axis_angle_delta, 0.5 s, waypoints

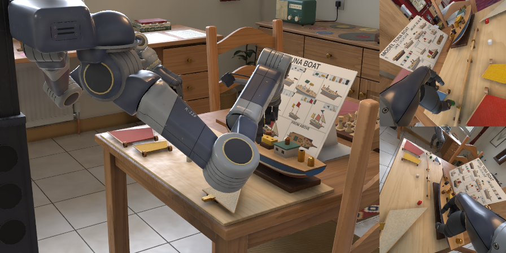R 496 -167 166, 0 0 -100, 51 86 0, 14, tips 15 26 125, 15 68 125, 6 43 74, -10 41 66, -21 40 60. L 541 356 106, 3 -4 -100, -69 72 -5, 27, tips 15 -17 124, 15 -74 125, 6 -44 74, -10 -40 66, -21 -39 60. Base. Camera -359 -1230 651, 50 81 -32, 85 -52 -1

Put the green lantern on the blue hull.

right position: 0.0 0.0 0.0; gripper: 1.4; thumb: 0.0 0.1 0.0; index: 0.0 0.0 0.0; middle: 0.0 0.0 0.0; ring: 0.0 0.0 -0.1; little: -0.1 0.0 -0.1
left position: 1.4 2.4 -3.8; rotation: 0.78 0.58 0.22 3.1; gripper: 1.6; thumb: 0.0 -0.9 0.0; index: 0.0 0.5 0.0; middle: 0.0 0.0 0.0; ring: 0.0 0.0 0.0; little: 0.0 0.1 -0.1
base: 0.0 0.0 0.0
